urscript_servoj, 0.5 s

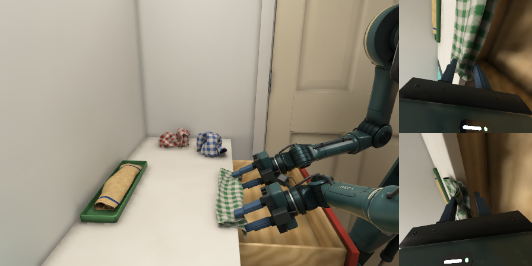R joints -6 8 -26 94 -40 -33 141, 490 -130 776, 89 2 -45, -45 -1 -89, 40. L joints 42 25 -98 91 -26 -73 18, 486 84 780, 89 3 -45, -45 -1 -89, 40. Torso joints 447. Base. Camera 528 665 1208, 11 -94 -32, -99 -11 0
servoj([-0.1011, 0.1432, -0.4521, 1.6449, -0.6970, -0.5683, 2.4684]) # right
rq_move(161) # right
servoj([0.7317, 0.4333, -1.7183, 1.5936, -0.4476, -1.2823, 0.3066]) # left
rq_move(163) # left
set_torso([0.447])
set_base([0.000, 0.000, 0.0000])

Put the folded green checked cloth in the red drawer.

servoj([-0.0874, 0.1577, -0.4633, 1.6835, -0.6498, -0.6091, 2.4340]) # right
servoj([0.7474, 0.4460, -1.7084, 1.6351, -0.4272, -1.3004, 0.2805]) # left
